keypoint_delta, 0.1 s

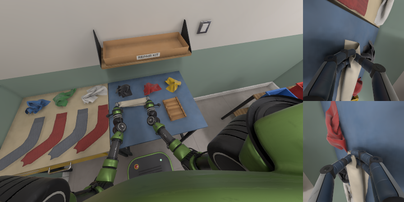R -34 796 498, -19 58 79, 10 81 -58, 0, tips 0 -9 145, 12 2 146, -12 6 147. L -272 796 441, -19 59 78, -21 -80 56, 0, tips 0 6 145, 12 -3 146, -12 -7 147. Base. Camera 1604, 0 85 53, 100 0 0

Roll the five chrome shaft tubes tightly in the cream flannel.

R500497500500503499500503498t500525486i500481490m500481490 L500498500500501499500501498t500475485i500518490m500521489 B500500500
